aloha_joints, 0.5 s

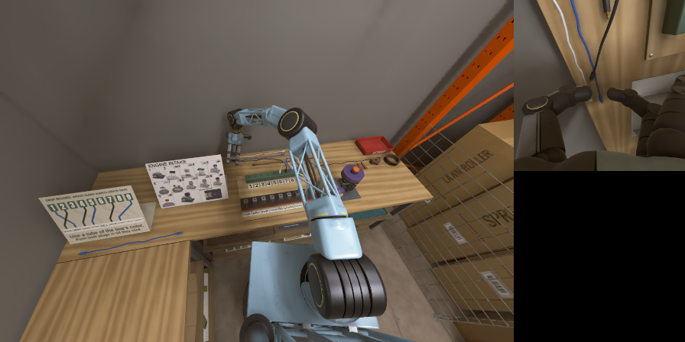R joints -6 77 45 56 137 -61 46, 840 402 123, -7 11 -99, -100 4 7, 23, tips 0 -24 158, 30 124 157, 0 23 160, -30 123 158. Torso joints 661. Base. Head 3 53. Camera 14 208 1004, 60 3 -80, 5 -100 0
[-0.103, 1.350, 0.792, 0.986, 2.391, -1.073, 0.807, 0.15, 0.000, -0.024, 0.158, 0.030, 0.124, 0.157, 0.000, 0.023, 0.160, -0.030, 0.123, 0.158, 0.661, 0.000, 0.000, 0.000, 0.054, 0.925]

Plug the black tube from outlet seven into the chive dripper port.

[-0.173, 1.455, 0.778, 0.848, 2.377, -1.058, 0.835, 0.15, 0.000, -0.024, 0.158, 0.030, 0.124, 0.157, 0.000, 0.022, 0.160, -0.030, 0.125, 0.157, 0.661, 0.000, 0.000, 0.001, 0.054, 0.925]
